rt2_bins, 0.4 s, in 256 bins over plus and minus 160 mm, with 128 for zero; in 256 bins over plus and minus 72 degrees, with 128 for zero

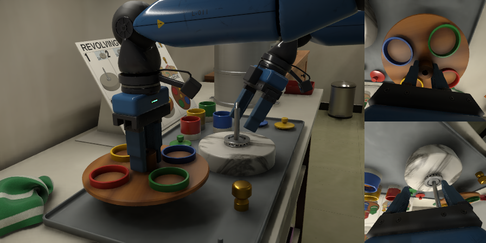R 460 -35 91, 40 31 -86, -61 79 0, 80. L 562 228 85, 0 -1 -100, 11 99 -1, 33. Base. Camera 272 687 324, 41 -86 -30, -91 -42 -3

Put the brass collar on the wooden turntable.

0 156 60 130 113 147 121 38 108 80 181 128 128 117 191 128 128 128
